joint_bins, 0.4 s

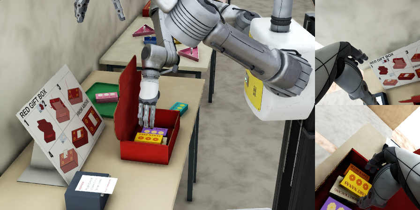R joints 98 57 -111 135 54 -28 39, 477 -42 128, 2 -7 -100, 22 97 -6, 73, tips 11 6 134, 25 95 135, 7 95 135, -11 97 131. L joints 116 49 -65 75 -95 96 -129, 629 61 543, 0 0 -100, -100 0 0, 104, tips 9 10 133, 25 -112 135, 6 -113 135, -11 -113 131. Torso joints 669. Base. Camera 533 1316 895, -5 -88 -46, -100 6 0

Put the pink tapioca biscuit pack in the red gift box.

197 155 95 150 211 128 56 182 128 128 128 128 128 128 128 128 128 128 128 128 128 128 128 127 128 128 127 255 128 128 128 128 128 128 128 128 128 128 128 128 127 128 128 128
